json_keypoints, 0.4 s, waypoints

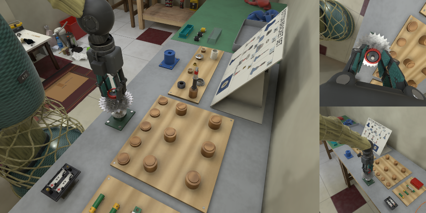R 621 -100 135, -1 0 -100, 99 -17 -1, 42. Camera 838 -535 546, -10 68 -73, 99 14 -1
{"arm": {"points": [622.4, -100.5, 255.4, 590.9, -95.0, 135.7, 651.6, -105.2, 135.1]}}

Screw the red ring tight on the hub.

{"arm": {"points": [622.6, -100.6, 255.3, 581.4, -92.7, 135.7, 661.4, -108.0, 134.9]}}
